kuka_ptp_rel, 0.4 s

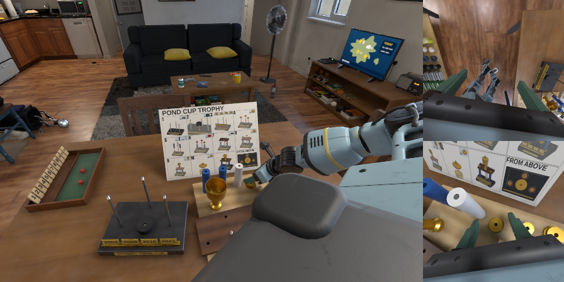R joints 64 89 -92 94 53 -9 37, 406 -586 812, 61 0 -79, 0 -100 0, 62. L joints 140 62 -87 130 -57 104 -68, 298 261 1200, 0 1 -100, 64 -77 -1, 110. Torso joints 479. Base. Head -46 37. Camera 123 -62 1415, 56 -57 -60, -72 -70 0

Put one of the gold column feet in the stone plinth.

R: PTP_REL {A1 -5.36, A2 -3.01, A3 2.32, A4 -3.41, A5 -13.37, A6 2.49, A7 13.16}
